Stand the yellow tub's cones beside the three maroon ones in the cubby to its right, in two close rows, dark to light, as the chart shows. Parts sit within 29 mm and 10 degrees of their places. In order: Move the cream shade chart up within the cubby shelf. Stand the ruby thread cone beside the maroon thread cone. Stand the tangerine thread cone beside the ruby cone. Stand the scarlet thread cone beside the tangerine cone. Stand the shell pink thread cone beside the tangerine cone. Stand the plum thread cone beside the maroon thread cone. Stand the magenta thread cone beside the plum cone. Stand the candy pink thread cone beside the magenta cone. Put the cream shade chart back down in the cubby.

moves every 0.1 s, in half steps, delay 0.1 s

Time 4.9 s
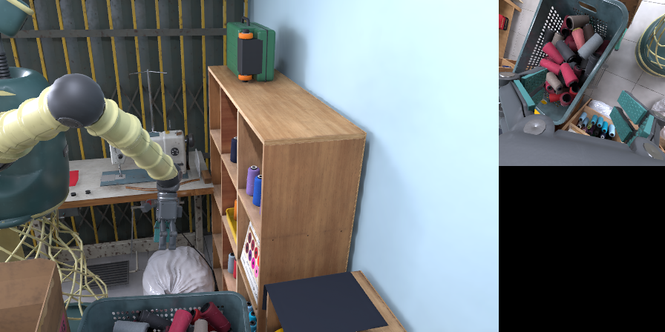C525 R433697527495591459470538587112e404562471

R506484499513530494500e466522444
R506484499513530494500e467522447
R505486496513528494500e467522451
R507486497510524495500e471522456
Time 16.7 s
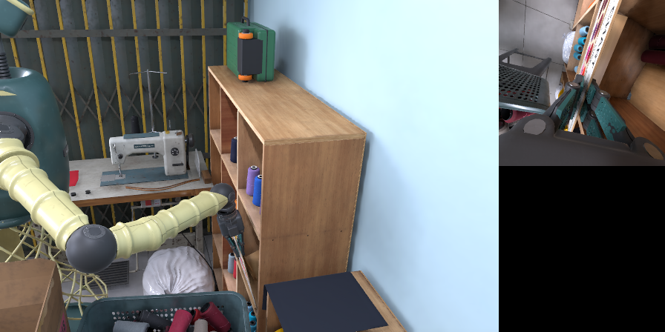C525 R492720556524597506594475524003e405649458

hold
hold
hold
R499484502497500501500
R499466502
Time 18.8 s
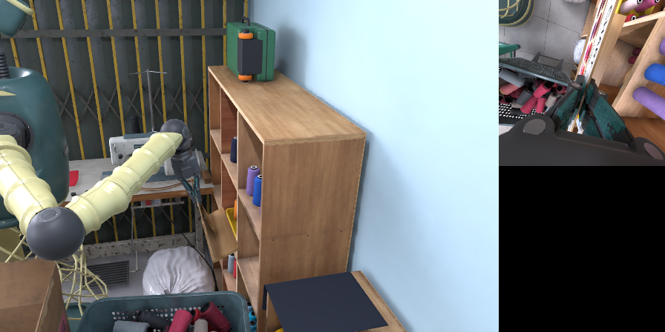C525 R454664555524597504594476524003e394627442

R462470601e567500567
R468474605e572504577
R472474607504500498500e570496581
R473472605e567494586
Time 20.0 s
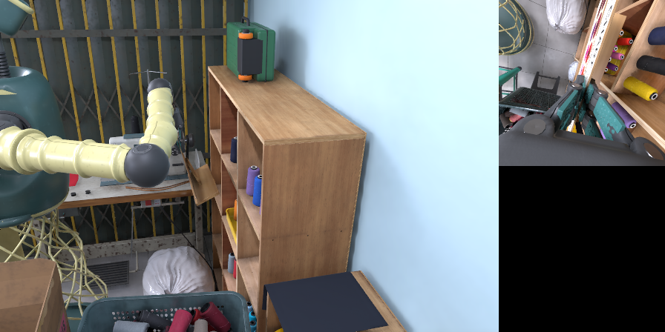C525 R433648621525597505594474524003e432612498

R472472603e522470605
R470474602e517476609
R470474602502500497500e514482607
R472474603e504454604
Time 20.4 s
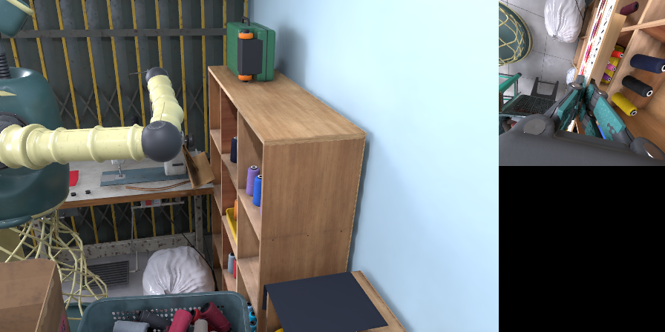C525 R427642644526596505594473524003e437604521

R472474603e495430596
R469472603505498496500e491444598
R470474602e489468601
R472474603e487478602
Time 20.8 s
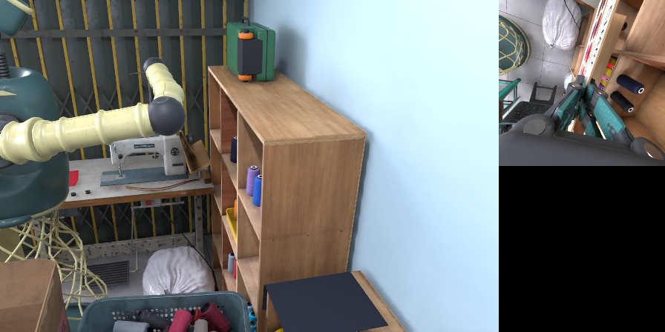C525 R420637667528596506593472524003e437594545

R472474603e482480602
R473474601502500497500e478480601
R472474600e473482601
R472474603505500496500e469482596
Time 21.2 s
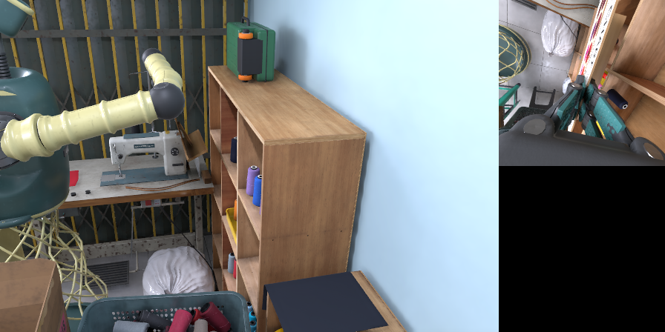C525 R414632689528596505593472524003e433589568

R478474604e465484596
R492476601e462486592
R523480592e466492578
R557486579e473500559
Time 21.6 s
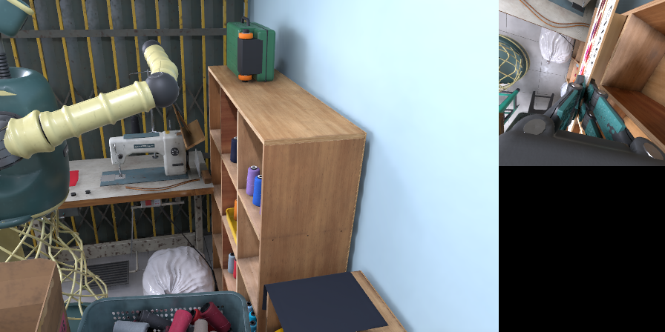C525 R411627712528596506593471524003e425586590

R588494556
R605502536503500495500
R605506524
R600508521502500497500
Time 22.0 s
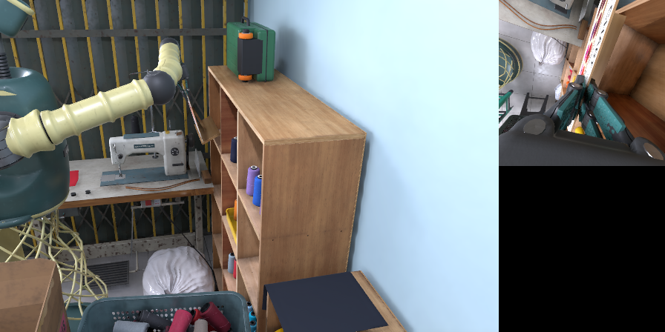C525 R430627723529596506593470524003e421587600

R589516519
R575524516
R552526506
R528526501
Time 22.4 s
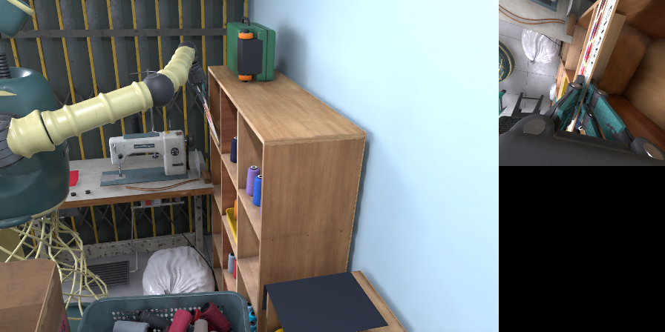C525 R447632728529595506593470523003e419590605

R511522497
R504514498
R502508497
hold
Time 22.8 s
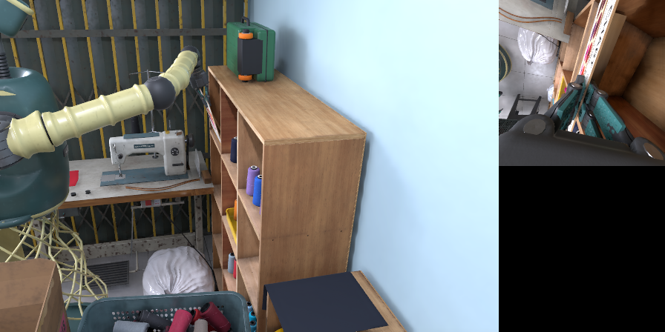C525 R449635728530595508592469523003e420593604

hold
hold
R500498500500500500500
hold
hold
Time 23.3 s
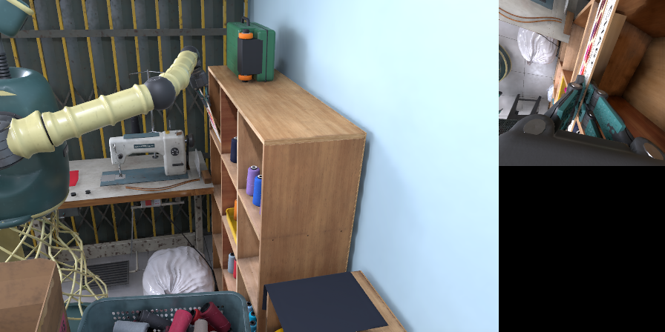C525 R449635728530595508592469523003e420593604

hold
R500502500500500500540
R500502500500500500540
R500500500500500500540
R501498498500500500540
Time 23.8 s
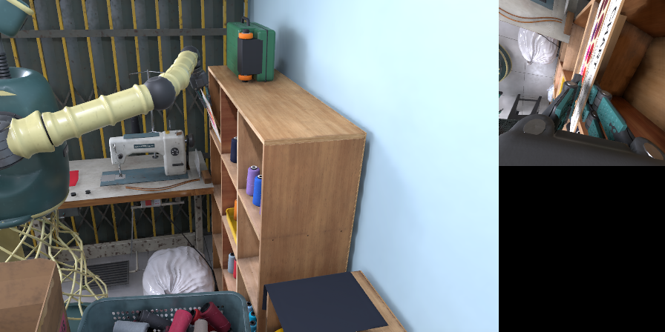C525 R449636728530595508592469523024e420593604

R500498500500500500540
R500500500501500498540
R500500500501500498529
R498500499500500500500
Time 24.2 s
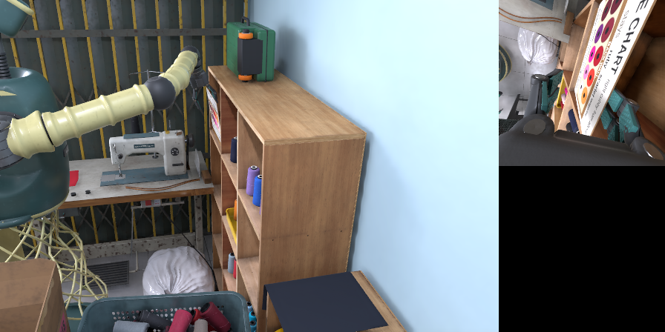C525 R449636728530595508592469523085e420593604

hold
hold
R509504501501500494500
R518508504501500487500
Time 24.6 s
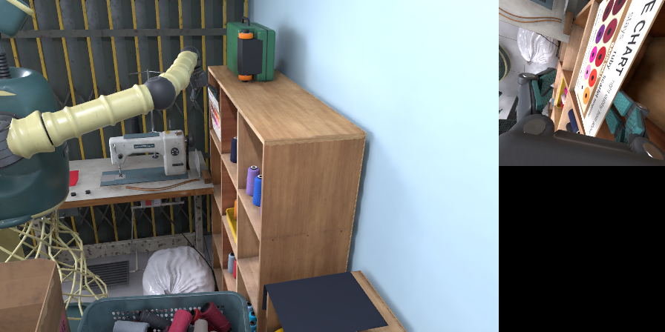C525 R449636728530595508592469523090e420593604

R526510507504500479500
R533510508507500474500
R535510508508500472500
R536510506506500471500
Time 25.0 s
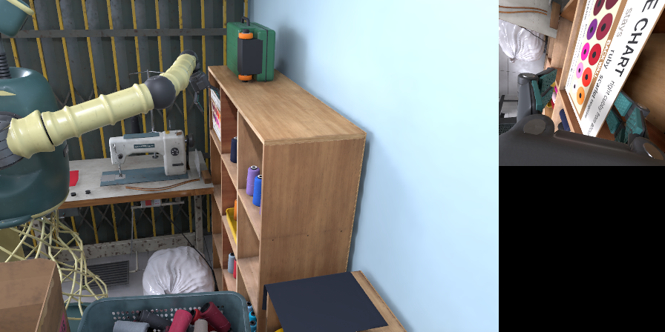C525 R455638729544589510587455522090e420592603

R535510508506500471500
R536510510508500472500
R536510510507500474500
R539512510506500475500
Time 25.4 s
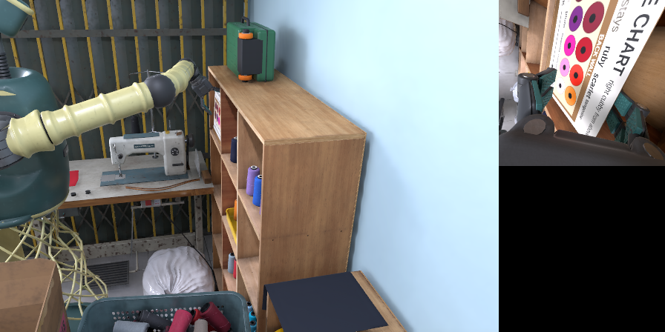C525 R463640731562577514575437519090e420590602

R539512510506500475500
R537510509506500475500
R533506508506500478500
R523498505505500480500
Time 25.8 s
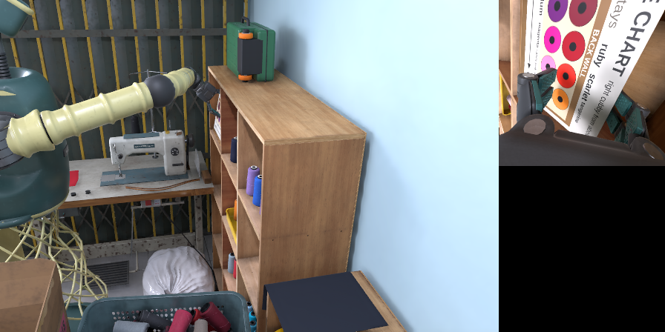C525 R471642733575564517562423516090e420591604

R494482499503500488500
R461468490501500494500
R429470482502500497500e504472479
R407484476501500494500e504474479
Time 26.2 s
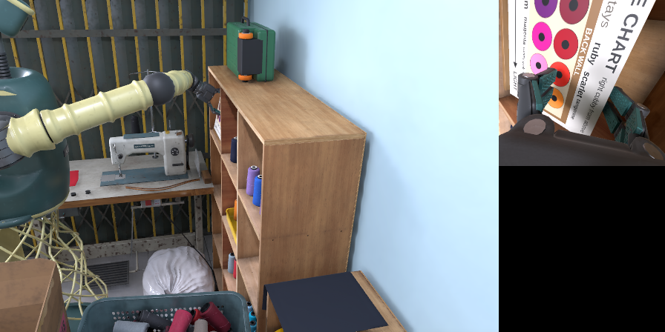C525 R470639733581556519554417514090e419588603

R398496470501502494500
R404504465505504496500
R434526448513508498500
R470552430522514502500
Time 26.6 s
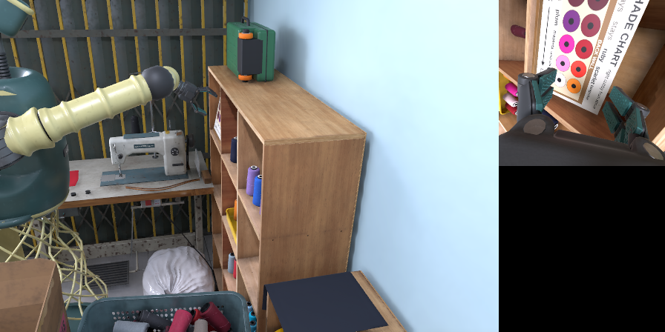C525 R450637726583551520550414511090e420582598

R501570421527518505500
R520576421529518506500
R524578423529518506500e541566434
R521576424528518508500e537570431
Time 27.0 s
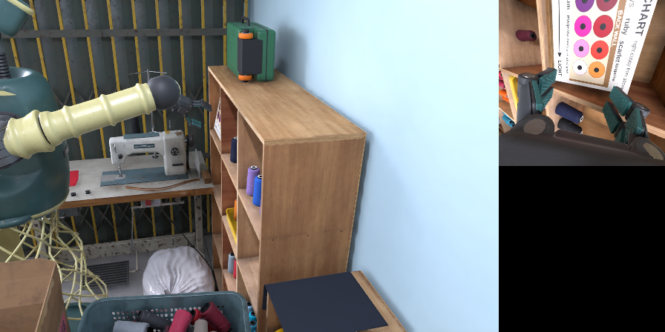C525 R448650710585549521552415488090e428589586

R524574423528518508500
R524574423529518506500
R524574423530516504500
R523574425529516506500
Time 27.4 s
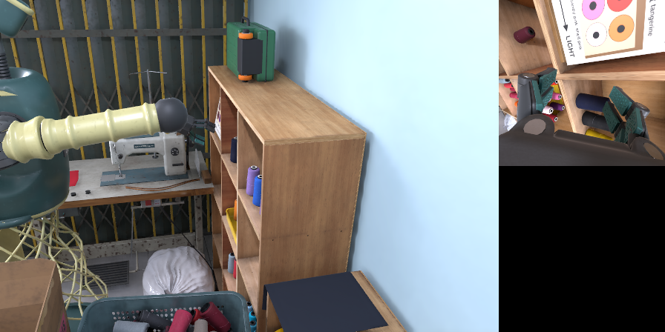C525 R453666694585549521553424463090e435604571

R523572425529516506500
R521572424529518506500
R524574423529518506500
R524574423529516506500e501580418
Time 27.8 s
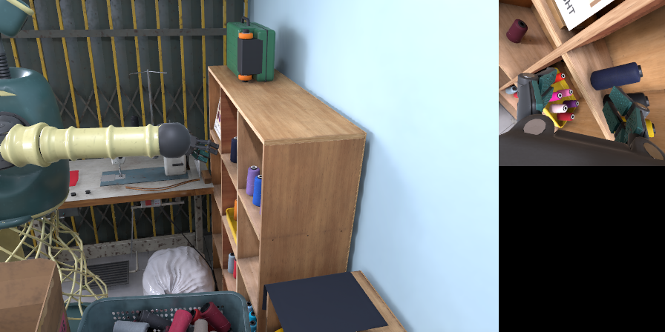C525 R458682677585548521550437440090e439619554

R522574422530516504500
R521574424530516504500
R523574425529516506500
R523572425529516506500
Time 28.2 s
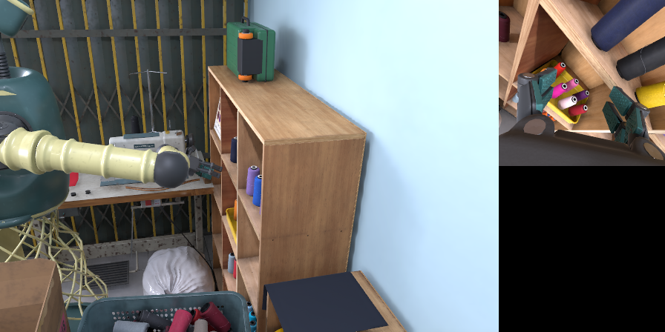C525 R463699660586547521544455422090e438636536

R523572425530514504500
R523572425530514504500
R522574422529516506500
R522570426527516505500
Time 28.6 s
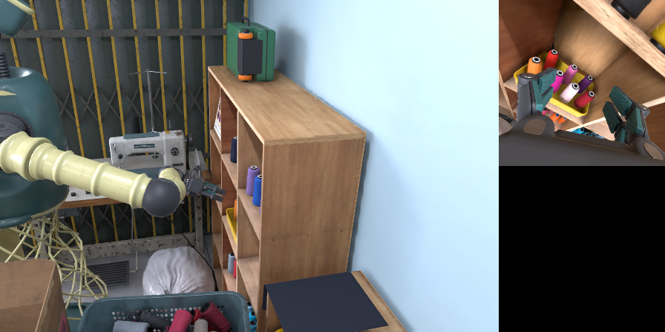C525 R468715643586546522536477410090e433650518

R518562436526512504500
R516550447521510504500
R511534462515508502500
R506520478509504501500
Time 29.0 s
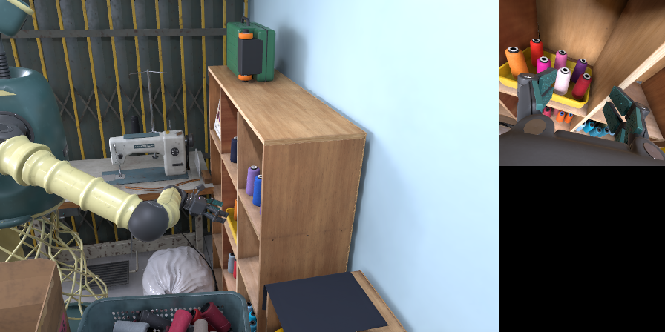C525 R472729629586545522527496404090e427660504

R502510489
hold
hold
hold
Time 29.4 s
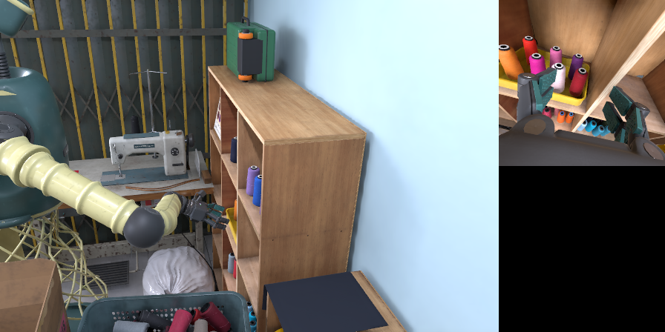C525 R473732626587544522525500403090e425662501

R499498502500500500463
hold
hold
hold
hold
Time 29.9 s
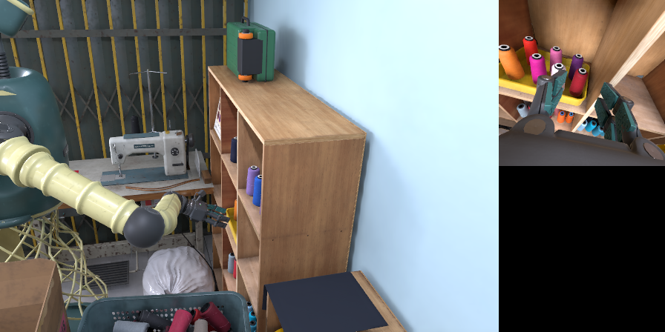C525 R473731626587544522525500403053e425662501

R500500500
R508504502
R524508507
R541514513
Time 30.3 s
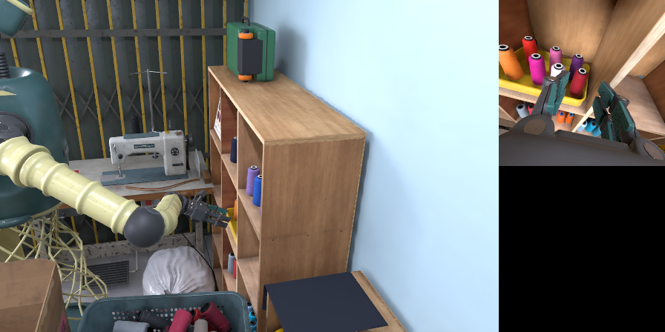C525 R475732626587544522525500403053e425662501

R557518518500502500500
R566526519
R565536516
R559542515
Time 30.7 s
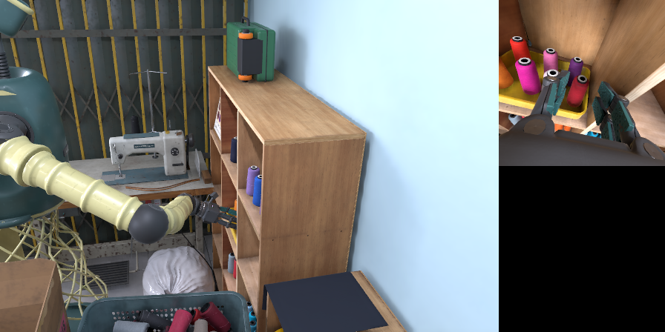C525 R487737630587544522524500403053e427663507

R553540514
R544536513
R539532510e496520521
R531524507
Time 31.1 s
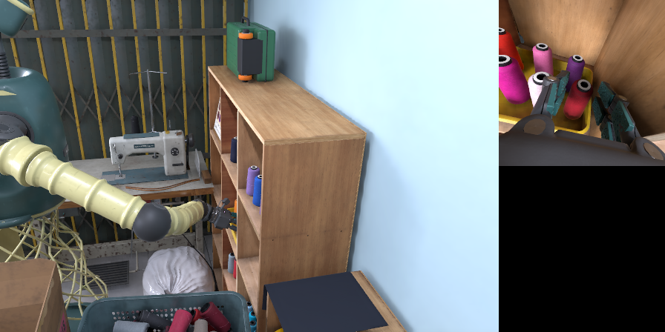C525 R499745633587544521524500403053e427666514

R521516504
R512510503
hold
hold
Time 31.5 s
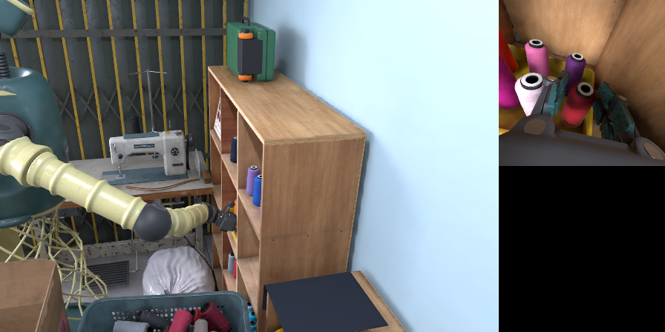C525 R503749634587544522524500403053e427669517

hold
hold
R500500500500500500477
hold
hold
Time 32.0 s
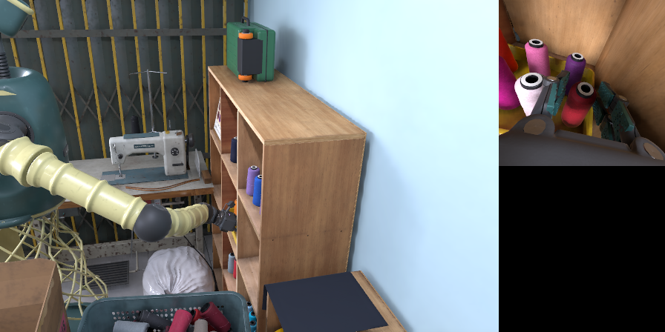C525 R503749634587544522524500403048e427669517

hold
hold
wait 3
R501480503
R502458501
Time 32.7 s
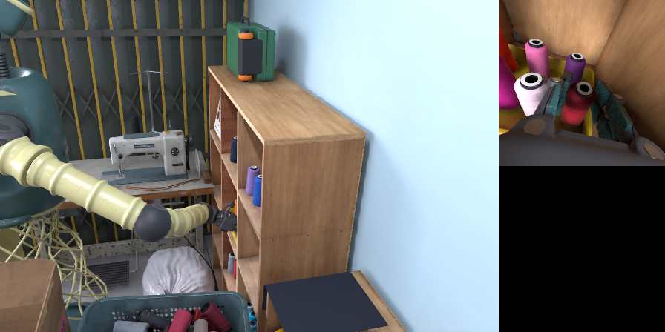C525 R503748634587544522524500403043e427669517

R500438500
R493430500
R465442495
R435460488
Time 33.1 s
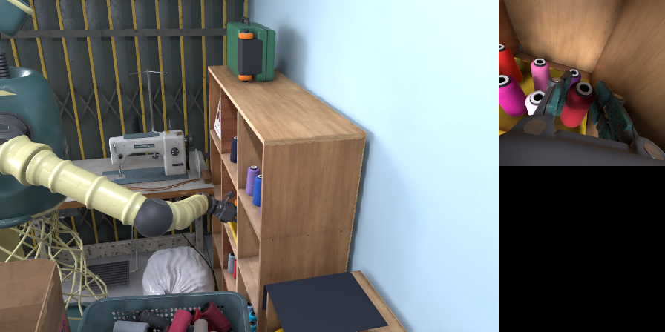C525 R502735634587545522524500403043e429662514

R410478482
R401492477
R401502467
R413504451
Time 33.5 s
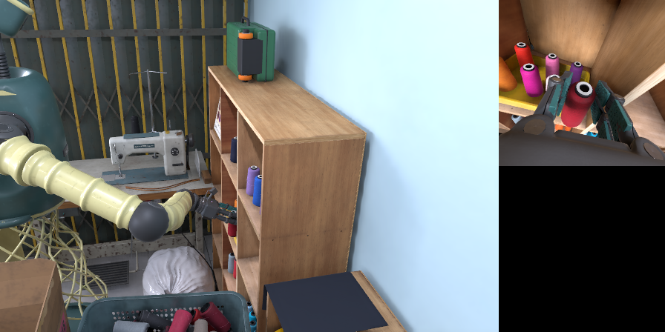C525 R482731629587545522524500403043e427661506

R442506427
R475508407
R504510397
R527510399
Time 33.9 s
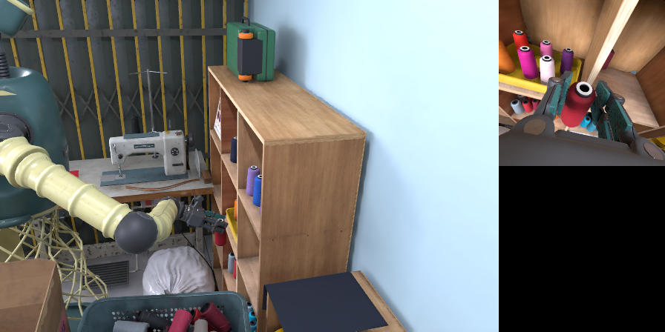C525 R472732612587544522524500403043e422660491

R542510404e465480422
R555510410
R568514420
R579516433
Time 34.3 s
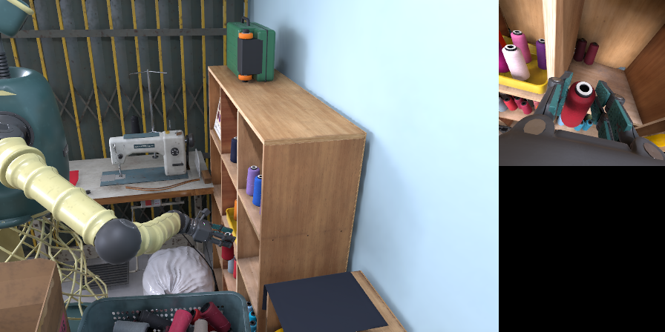C525 R482735592587544522524500403043e415656475

R588516448
R593516463
R598518478
R602518490
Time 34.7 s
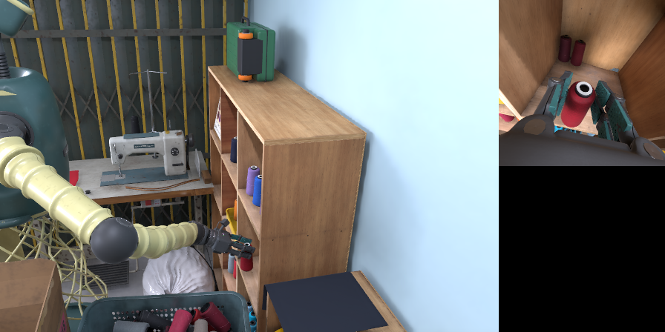C525 R502739581587544522524500403043e414653471

R604518503
R602516509
R602516513
R598514513
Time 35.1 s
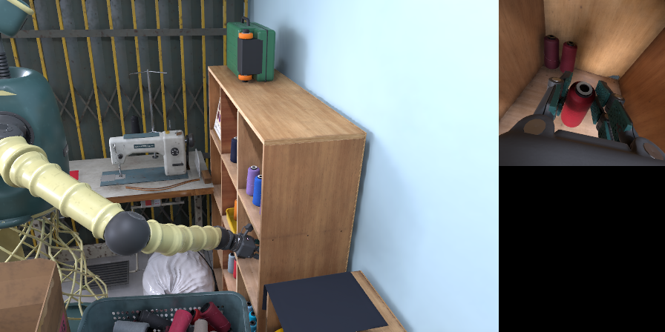C525 R525743581587544522524500403043e419654481

R584514512
R569510510
R547506508
R529502506
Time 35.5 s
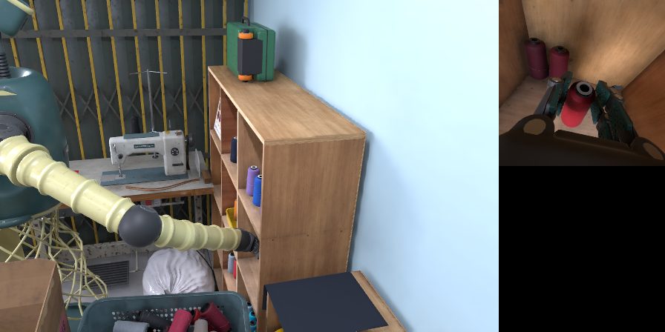C525 R543746583587544522524500403043e424656493

R513502506
R503500502
hold
hold
R516500508
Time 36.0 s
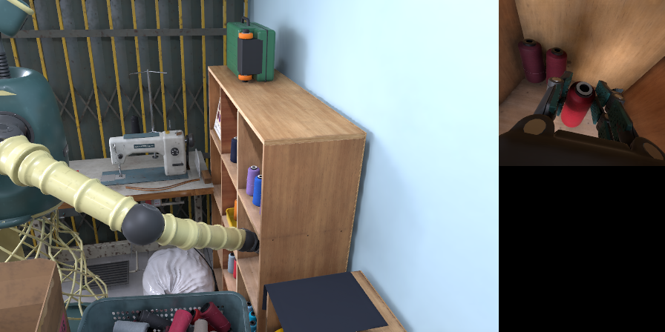C525 R546746584587544522524500403043e426657497

R534502514
R548504520498500499500
R555504522
R553502521
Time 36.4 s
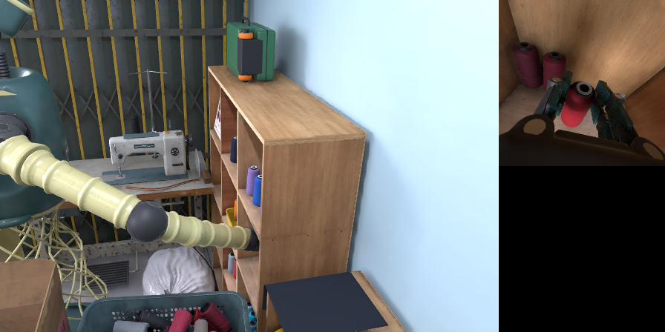C525 R552747586587544522524500403043e427658504

R547502515500500500500
R544504513
R538506511
R524512507
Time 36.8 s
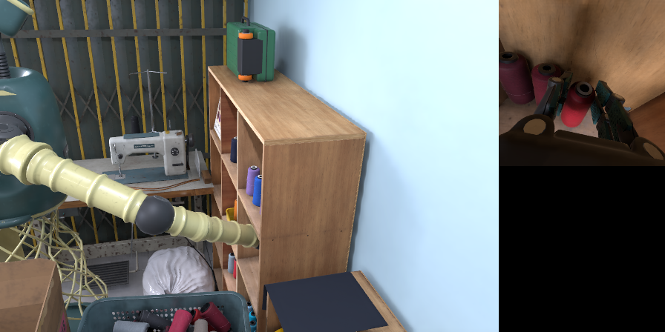C525 R563748590587544522525500403043e430661516

R510514504
R502510501
hold
hold
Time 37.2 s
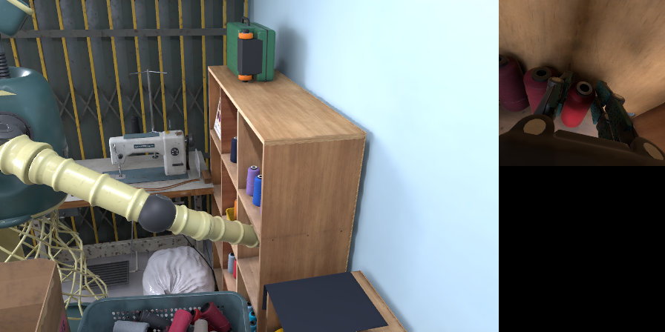C525 R567749591587544522524500403043e430663522

R499506502500500500510
R500506500500500500506
hold
hold
